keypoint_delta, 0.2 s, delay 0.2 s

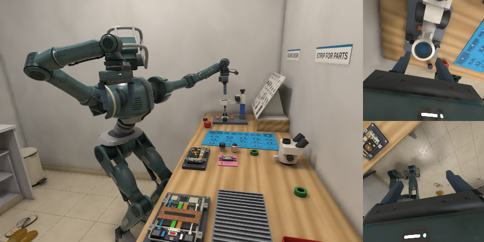R -238 152 769, 0 100 0, -56 0 -83, 110. L 312 257 1555, 2 100 0, -20 1 -98, 64. Base. Camera 484, -1 29 96, 100 5 0

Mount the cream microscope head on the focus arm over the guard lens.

L501482500499499501499499501
